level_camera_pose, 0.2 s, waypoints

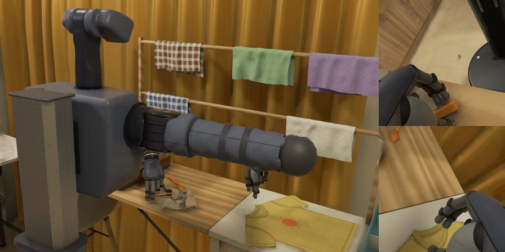R 242 569 1174, 0 100 0, -12 0 99, 34, tips 15 22 124, 23 71 125, 6 71 125, -10 40 66, -21 39 60. L -132 661 1302, 1 100 -3, -21 3 98, 26, tips 15 -26 125, 23 -67 125, 6 -67 125, -10 -40 66, -21 -39 60. Base. Camera 680, 1 28 96, 100 -4 0
R560642543500600500488500599034t500500500i500500500m500500500r500500500l500500500 L467665575501600497479503598026t500500500i500500500m500500500r500500500l500500500 B500500500

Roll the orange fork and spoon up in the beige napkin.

Rl499500500 L467666575
